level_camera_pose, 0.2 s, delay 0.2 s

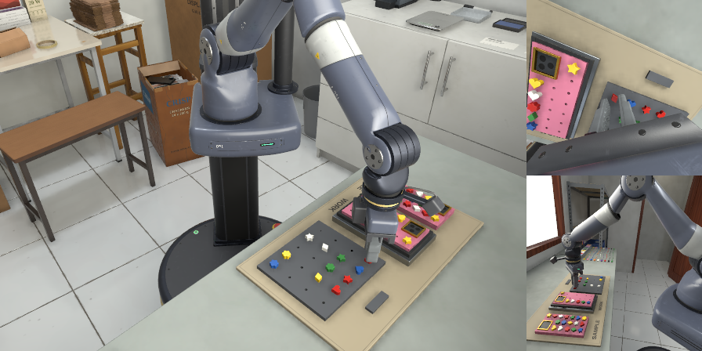R 199 604 587, 0 100 0, -12 0 -99, 19. Base. Camera 1470, 0 59 81, 100 1 0
R550651397500600500488500401019 B500500500

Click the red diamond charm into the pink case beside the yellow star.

R550652397500600500489500401019
